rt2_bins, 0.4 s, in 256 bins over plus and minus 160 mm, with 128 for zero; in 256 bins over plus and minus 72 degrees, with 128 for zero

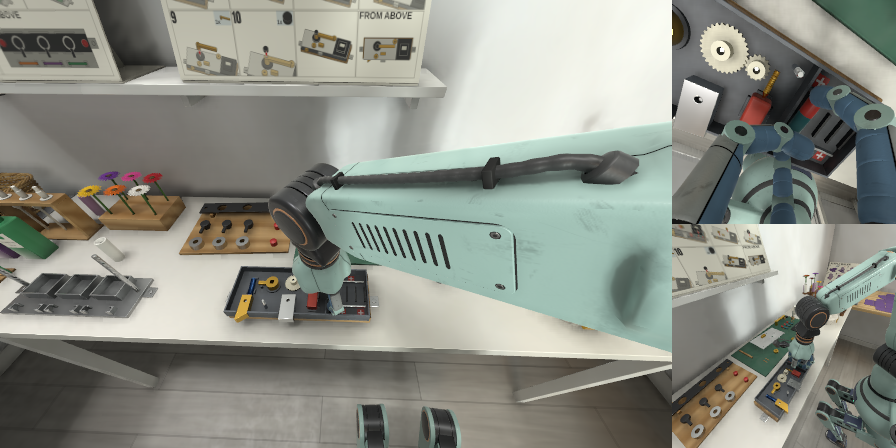R 325 247 56, 13 0 -99, 2 -100 0, 41, tips 0 17 118, 33 15 149, -28 14 148. Base. Head 3 45. Camera 103 213 468, 70 3 -71, 5 -100 0

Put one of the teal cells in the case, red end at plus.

0 129 128 126 128 138 128 209 128 128 129 127 128 128 126 128 129 128 128 128 128 128
